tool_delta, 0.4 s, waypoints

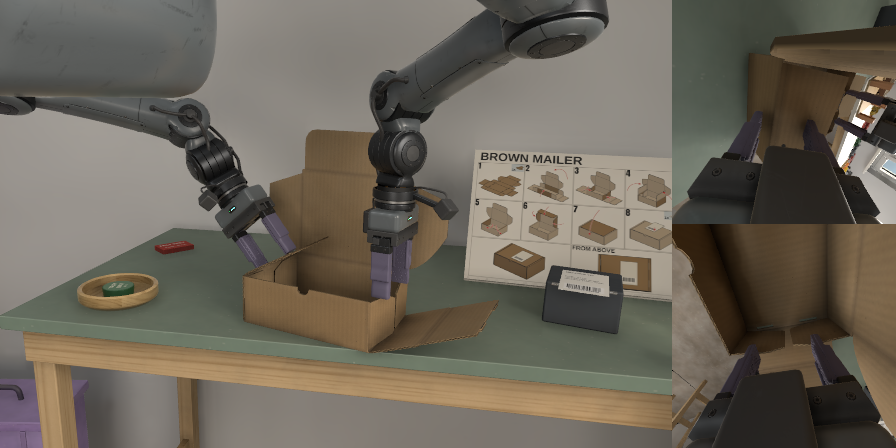R 93 286 823, 0 100 0, 45 0 89, 74. L -103 279 932, 59 77 -26, 67 -64 -37, 60. Base. Camera 376, 0 23 97, 100 -2 0

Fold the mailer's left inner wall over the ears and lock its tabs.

R499497508500500500501 L505490536560523510501 B500500500
